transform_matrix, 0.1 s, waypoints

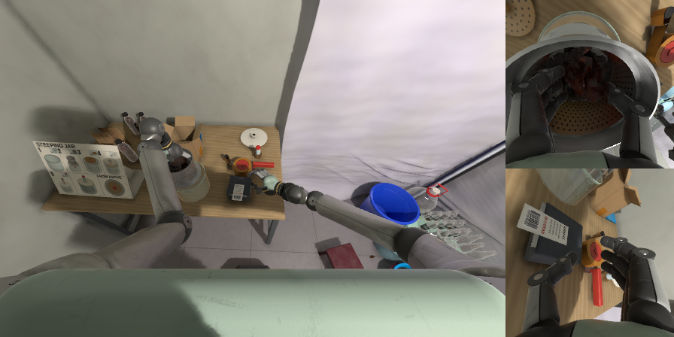R 559 -1 152, 55 72 -41, 61 -1 79, 34, tips 0 -27 145, 23 25 146, 0 25 147, -23 25 147. L 589 326 216, 2 -11 -99, 32 -94 12, 63, tips 0 30 147, 23 -45 148, 0 -50 146, -23 -44 148. Base. Head 0 54. Camera 128 1 849, 58 0 -82, 0 -100 0
right matrix: -0.568 0.609 0.553 0.559 0.690 -0.013 0.723 -0.001 0.448 0.793 -0.413 0.152; gripper: 0.034; thumb: 0.000 -0.027 0.145; index: 0.023 0.025 0.146; middle: 0.000 0.025 0.147; ring: -0.023 0.025 0.147
left matrix: 0.946 0.323 0.023 0.589 0.323 -0.939 -0.114 0.326 -0.015 0.115 -0.993 0.216; gripper: 0.063; thumb: 0.000 0.030 0.147; index: 0.023 -0.045 0.148; middle: 0.000 -0.050 0.146; ring: -0.023 -0.044 0.148
base: 0.000 0.000 0.000
head: 0.000 0.951

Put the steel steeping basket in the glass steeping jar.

right matrix: -0.573 0.609 0.549 0.559 0.691 -0.003 0.723 -0.001 0.442 0.793 -0.419 0.152; gripper: 0.035; middle: 0.000 0.025 0.146
left matrix: 0.946 0.320 0.048 0.584 0.323 -0.939 -0.114 0.333 0.008 0.124 -0.992 0.212; gripper: 0.110; thumb: 0.000 0.079 0.137; index: 0.023 -0.082 0.135; ring: -0.023 -0.082 0.135
head: 0.000 0.947
